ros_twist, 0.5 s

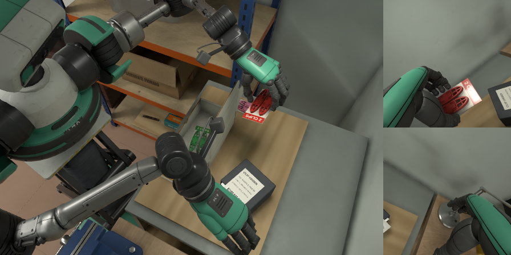R 599 3 291, 0 0 -100, 100 0 0, 96, tips 15 -12 123, 21 106 124, 4 106 125, -13 107 122, -28 104 102. L 518 310 299, 29 -4 -96, -96 1 -29, 51, tips 15 -11 125, 21 -77 126, 4 -77 125, -13 -77 122, -28 -74 109. Base. Camera 652 -163 888, -34 43 -83, 81 58 -3

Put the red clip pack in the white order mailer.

right_twist: {linear: {x: 0.000, y: 0.000, z: 0.000}, angular: {x: 0.00, y: 0.00, z: 0.00}}
right_gripper: {position: 0.096}
right_thumb: {thumb_x: 0.000, thumb_y: 0.000, thumb_z: 0.000}
right_index: {index_x: 0.000, index_y: 0.000, index_z: 0.000}
right_middle: {middle_x: 0.000, middle_y: 0.000, middle_z: 0.000}
right_ring: {ring_x: 0.000, ring_y: 0.000, ring_z: 0.000}
right_little: {little_x: 0.000, little_y: 0.000, little_z: 0.000}
left_twist: {linear: {x: -0.125, y: -0.095, z: 0.059}, angular: {x: -0.01, y: -0.13, z: 0.12}}
left_gripper: {position: 0.037}
left_thumb: {thumb_x: 0.000, thumb_y: 0.000, thumb_z: 0.000}
left_index: {index_x: 0.000, index_y: 0.000, index_z: 0.000}
left_middle: {middle_x: 0.000, middle_y: 0.000, middle_z: 0.000}
left_ring: {ring_x: 0.000, ring_y: 0.000, ring_z: 0.000}
left_little: {little_x: 0.000, little_y: 0.000, little_z: 0.000}
cmd_vel: {linear: {x: 0.000, y: 0.000}, angular: {z: 0.000}}
